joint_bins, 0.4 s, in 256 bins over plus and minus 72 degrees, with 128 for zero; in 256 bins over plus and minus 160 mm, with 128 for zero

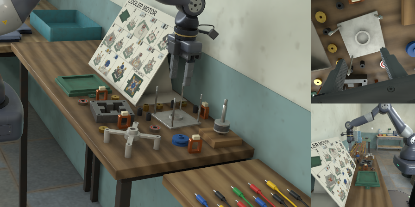R joints 7 51 60 0 69 -12, 623 -71 955, -1 0 -100, 9 -100 0, 60. Torso joints 518. Camera -128 -1303 1442, 45 81 -37, 89 -44 10

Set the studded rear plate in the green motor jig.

128 130 129 128 125 128 139 128
